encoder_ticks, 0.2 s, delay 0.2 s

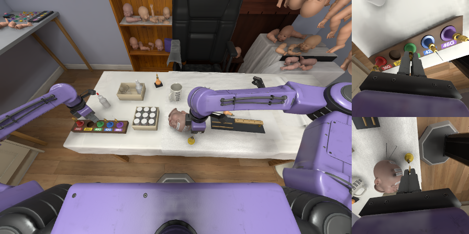R joints 102 41 80 129 -53 -99 28, 350 -84 165, 0 0 -100, -100 1 0, 4. L joints 116 81 50 101 -62 -90 -172, 457 456 89, 1 0 -100, -59 -81 0, 10. Torso joints 701. Base. Head 0 58. Camera 118 -1 652, 53 0 -85, 0 -100 0
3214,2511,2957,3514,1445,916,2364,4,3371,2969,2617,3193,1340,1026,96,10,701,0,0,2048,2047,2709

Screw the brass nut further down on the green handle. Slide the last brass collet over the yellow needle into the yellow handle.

3172,2497,2935,3498,1380,944,2355,0,3367,2967,2615,3189,1340,1032,92,0,699,0,0,2048,2046,2707
